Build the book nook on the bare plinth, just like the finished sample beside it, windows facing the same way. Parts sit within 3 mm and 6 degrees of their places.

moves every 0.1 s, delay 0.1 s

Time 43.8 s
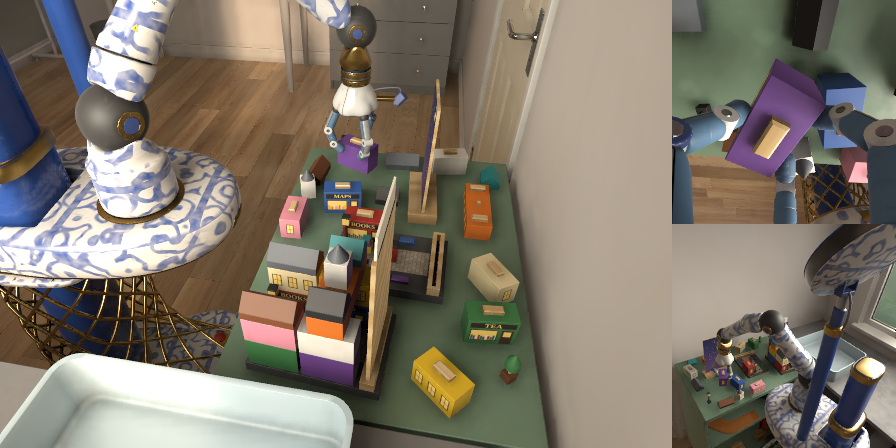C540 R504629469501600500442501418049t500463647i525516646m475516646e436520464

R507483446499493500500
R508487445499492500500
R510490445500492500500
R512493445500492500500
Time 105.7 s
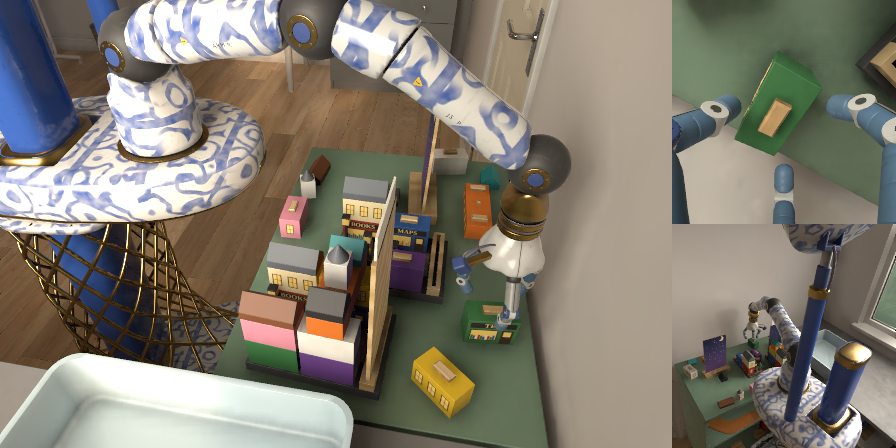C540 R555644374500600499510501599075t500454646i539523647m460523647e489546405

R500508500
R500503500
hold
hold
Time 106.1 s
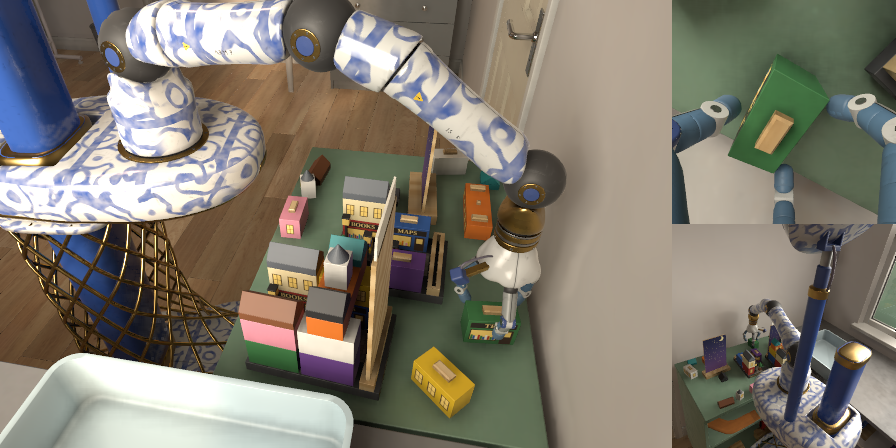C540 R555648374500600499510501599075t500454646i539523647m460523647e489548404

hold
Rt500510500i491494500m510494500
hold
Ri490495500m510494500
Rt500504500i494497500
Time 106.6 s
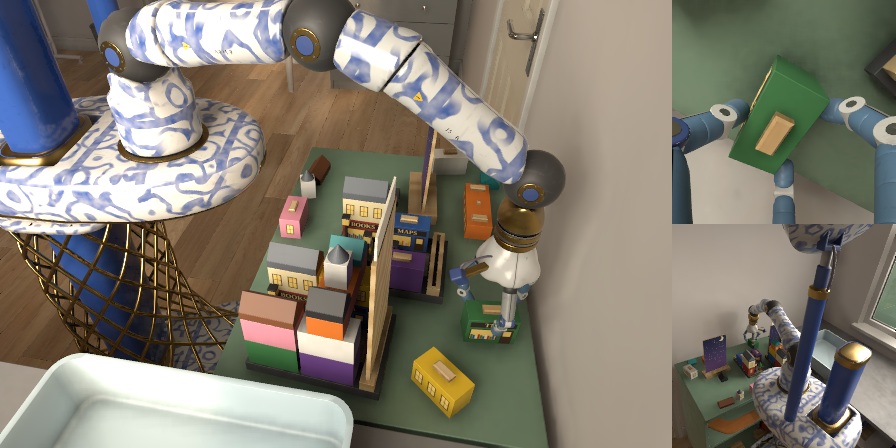C540 R555648374500600499510501599056t500462647i531518647m470518647e489548404

Rt500505500i493496500m507496499
Rt500506500i493495499m508494498
Rt500508499i492493498m508493497
Rt500509498i494492497m506492497
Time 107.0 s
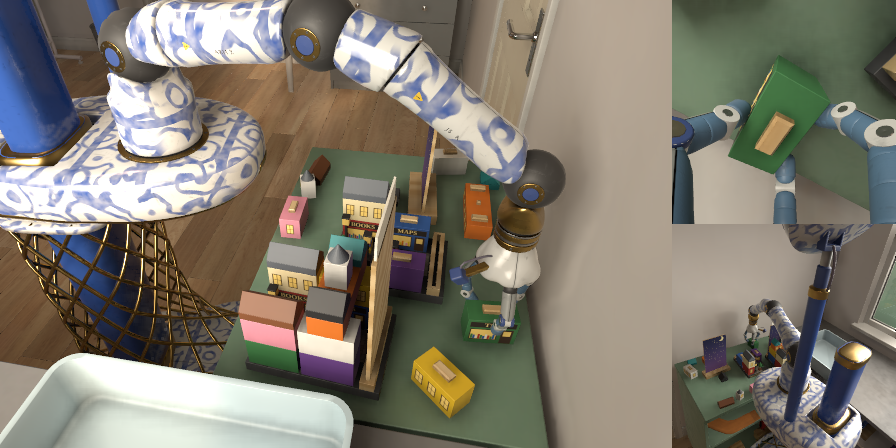C540 R555647374500600499510501599049t500463648i526517647m475516646e489548404

Rt500510497i496492497m504493498
Rt500511496i499492497m501493498
hold
hold
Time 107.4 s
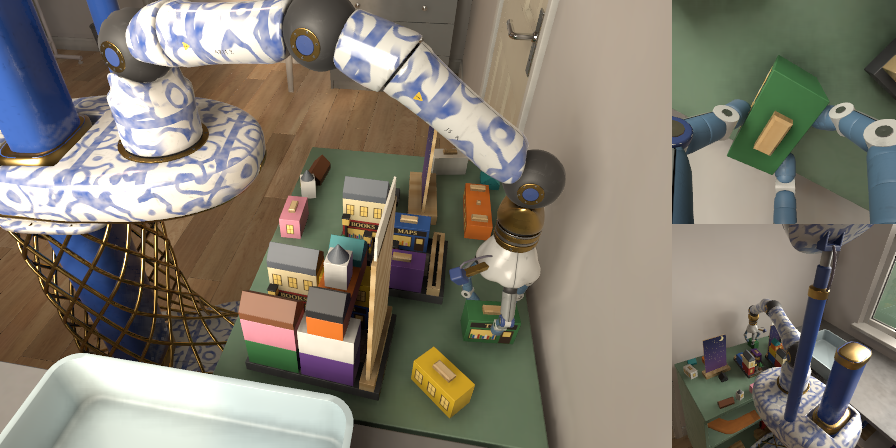C540 R555648374500600499510501599049t500463647i526516646m475516646e489548404

R500494500
R499485502500502500500
R496473507500510500500
R491463512500519501500
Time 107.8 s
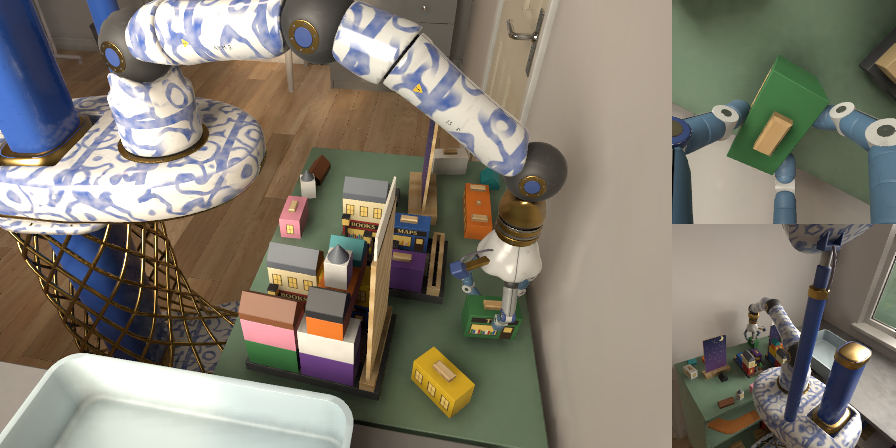C540 R555642375500600499516501599049t500463647i526516645m475516645e488542405

R487461517500528501500e493458520
R483466521500535500500
R481471521500539500500
R480476520500540501500
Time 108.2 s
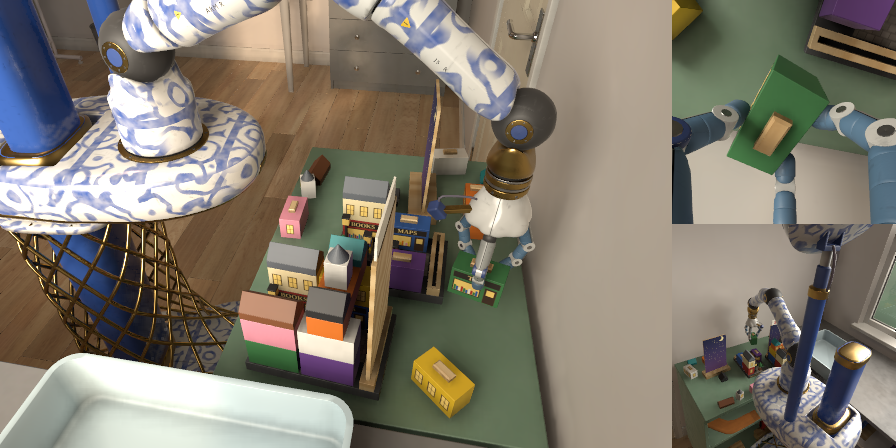C540 R548627383501600499560501580049t500463647i526516645m475516645e484524414

R480480518500540501500
R479482517500539501500
R478484515500539501500
R478486514500539501500
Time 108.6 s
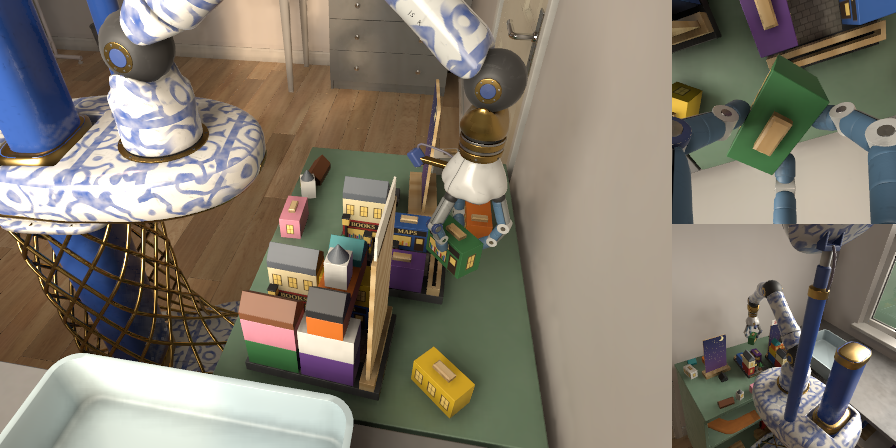C540 R540620391500600499594500534049t500463647i526516645m475516645e479512424

R478488513500539500500
R477489512500539500500
R476490510501539500500
R476491509501539501500
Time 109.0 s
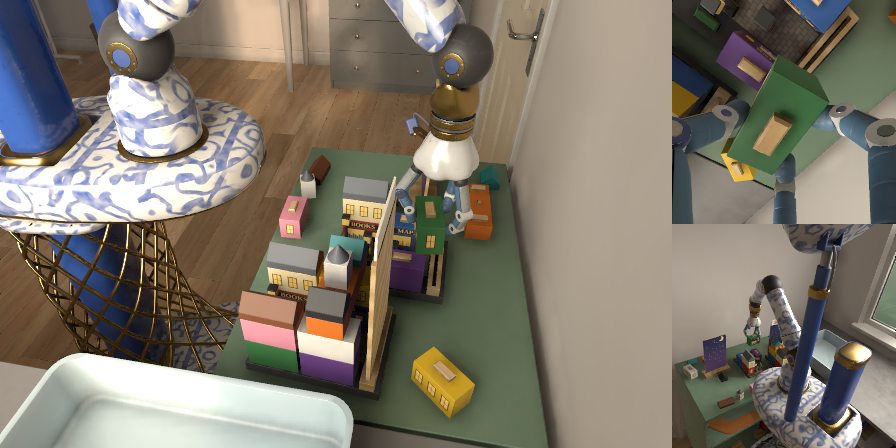C540 R530615396500600499597499476049t500463647i526516645m475516645e474504431

R476492508500539501500
R476493507500539501500
R475495506500539500500
R474497505500539500500
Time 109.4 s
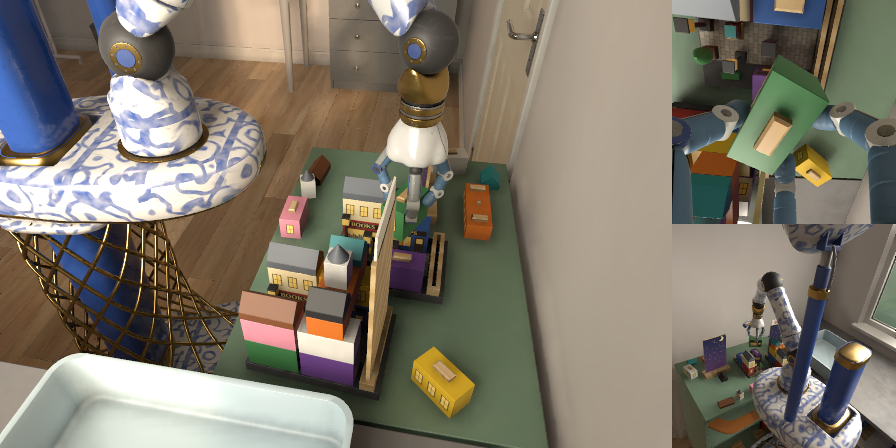C540 R520612399500600499568499427049t500463647i526516645m475516645e468499438

R473499503500539501500e491493515
R473501502500539501500
R473504501500539501500
R472508499500538501500
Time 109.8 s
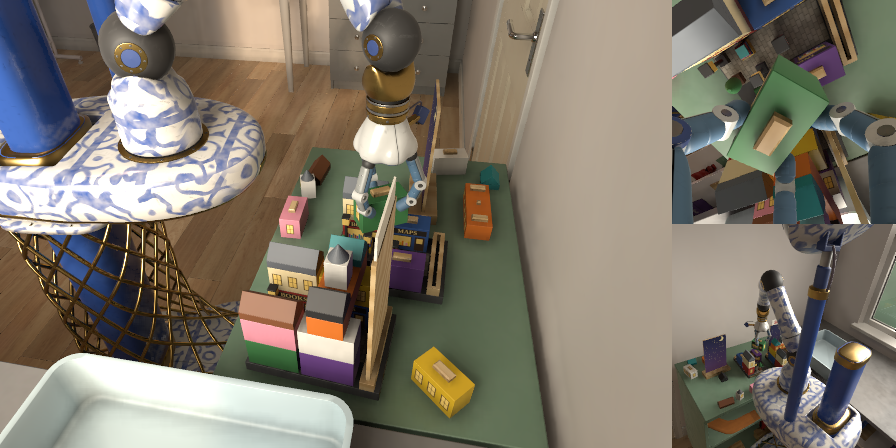C540 R508613401500600500517500401049t500463647i526516645m475516645e464496443

R475514497500533500500
R479518497500527500500
R487517498500517501500
R494514499500508501500
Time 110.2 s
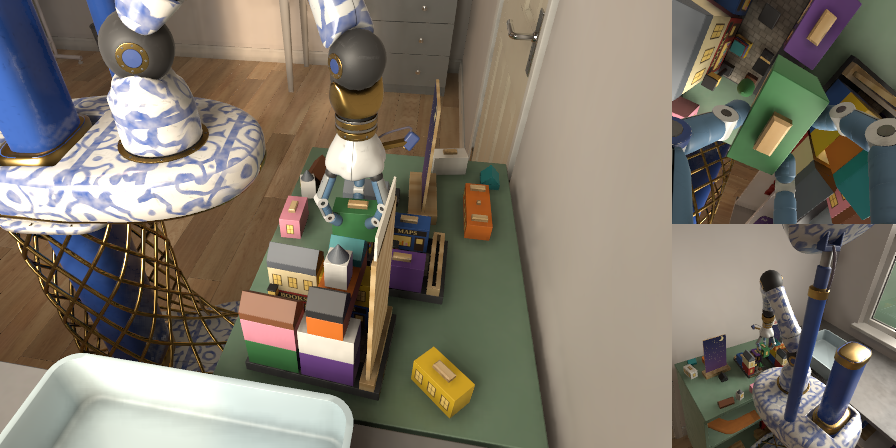C540 R499620400500600500477500403049t500463647i526516645m475516645e466497443

R498508500
hold
hold
hold
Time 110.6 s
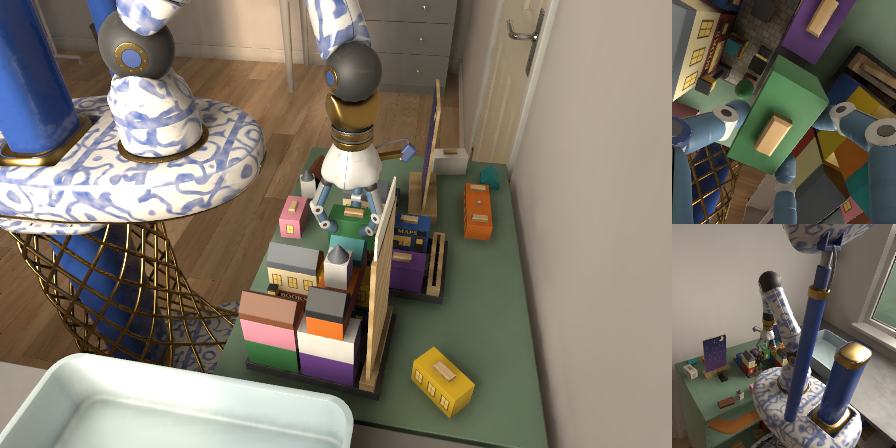C540 R499622400499600500475500403049t500463647i526516645m475516645e467498443

R501508499501500500500
R501517499503500500500
R500524499
R500527500
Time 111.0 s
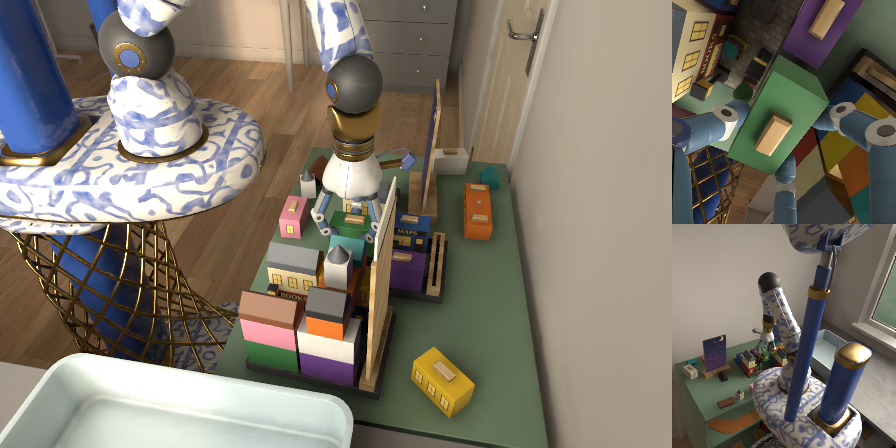C540 R499629400499600502475502403049t500463647i526516645m475516645e471501439

R500529501
R500529500
R500521500
R500512500
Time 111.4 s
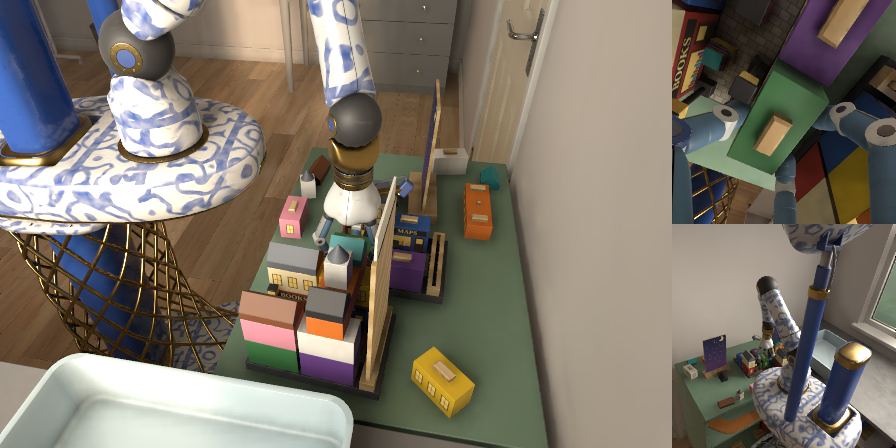C540 R499640400499600503475502403049t500463647i526516645m475516645e478508435

R499507500
R500506500
hold
hold
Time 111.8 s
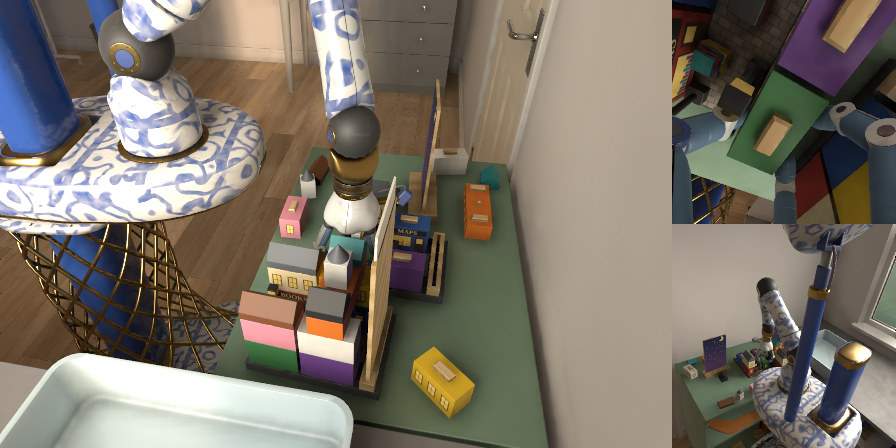C540 R499643400499600502475502403049t500463647i526516645m475516645e479509433

hold
Rt500501500i501500501m499500501
Rt500501500i499500500m500500501
Rt500499500i501500500m499500500
Rt500499500i502500500m498500500
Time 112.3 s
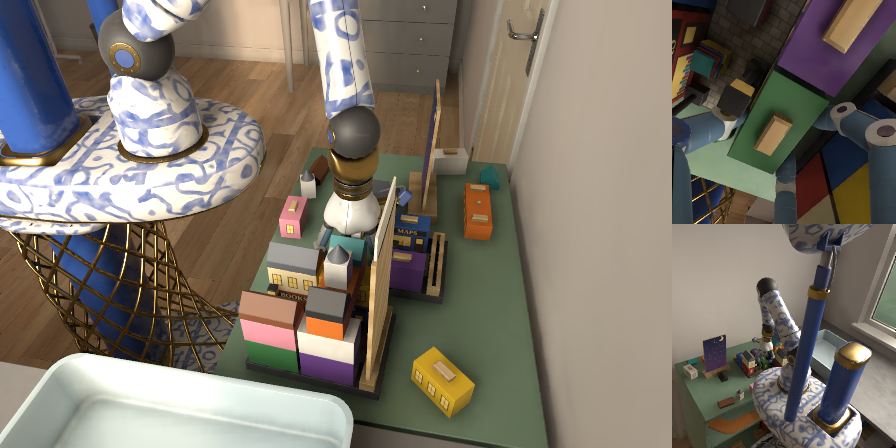C540 R499643400499600502475502403051t500461647i526517646m474517646e479509433

Rt500498500i503500500
Rt500497500i503501500m497501500
Rt500494500i510504500m489505500
Rt500496500i510504500m489505500
Rt500500499i507503500m492503500
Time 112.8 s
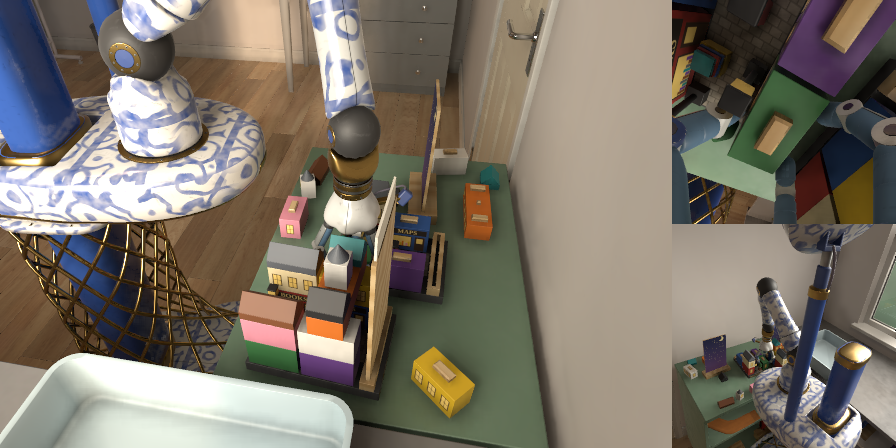C540 R499643400499600503475502403069t500456647i536520646m464521646e479509433

Rm497501500
Rt500501500i501501501
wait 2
R500495500t500497500i502501500m497501500
R501488500501501500500
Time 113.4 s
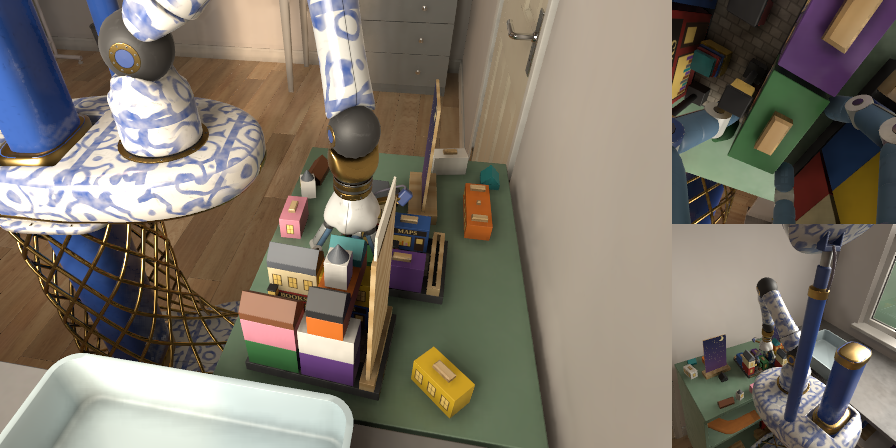C540 R499643400499600503475502403071t500457647i538522647m463522646e478509434

R504477500
R511469499500502499500
R522466497500504500500
R534467494500506500500
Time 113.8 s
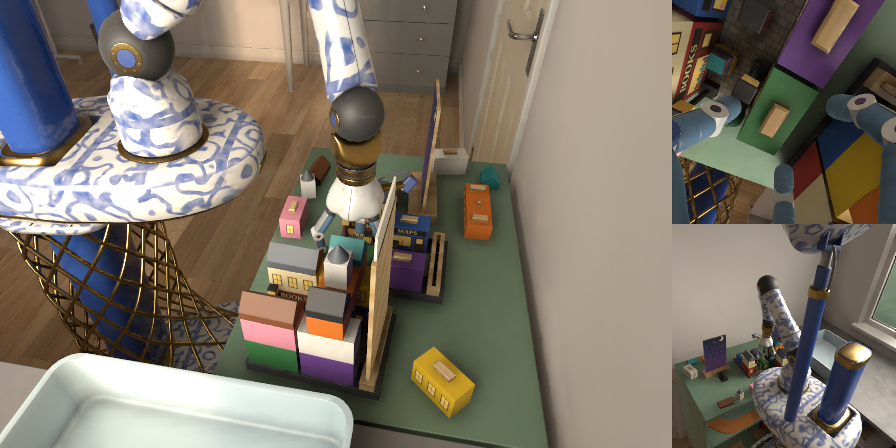C540 R502632400500600503472503404075t500454646i539523647m460523646e474504439

R542473490499509500500
R545480485499511500500
R545487479500513500500
R543493472500514500500
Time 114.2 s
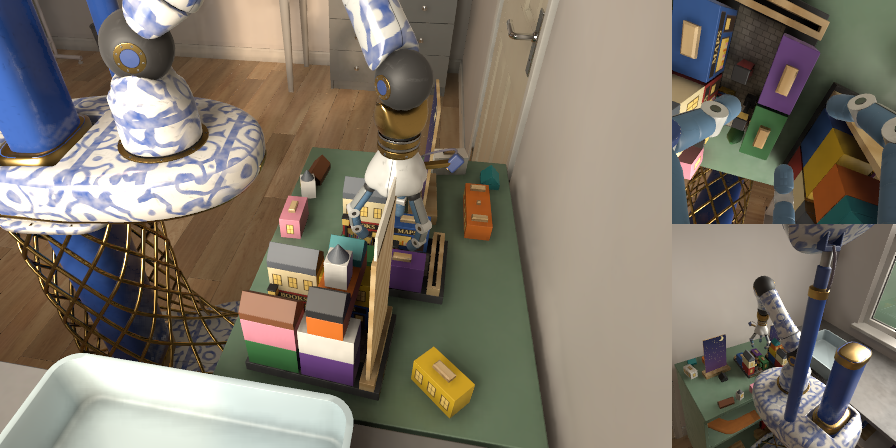C540 R522621393500600503457502410075t500454646i539523647m460523646e479509440

R537499465499515500500e524531485
R531503459499516500500e522534479
R522509454499516499500
R512513450499515499500
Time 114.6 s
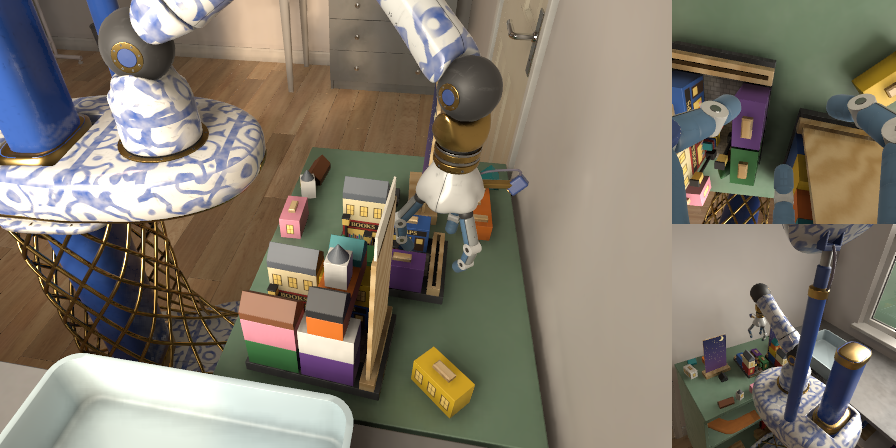C540 R535621379499600502440501420075t500454646i539523647m460523646e488523431

R503516450499514499500
R496519451499513499500
R489522453499511499500
R485524456499510499500
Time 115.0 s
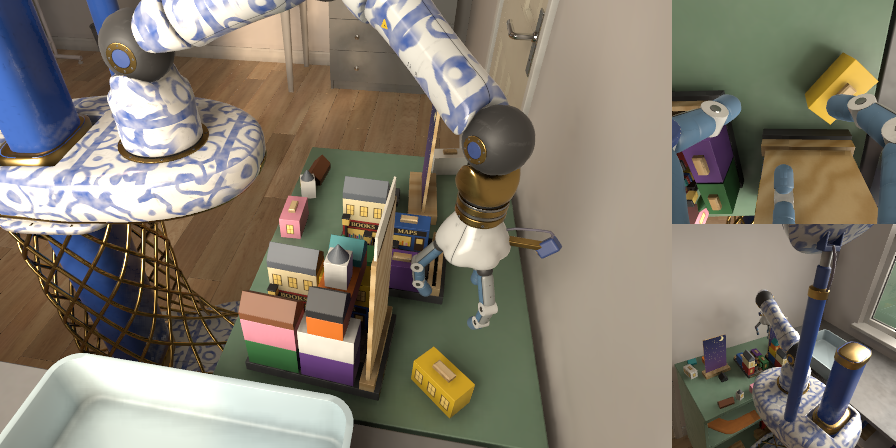C540 R535628358499600501425500434075t500454646i539523647m460523646e490535416

R485524464499508499500
R488523474499505499500
R492519485
R496513493500501500500
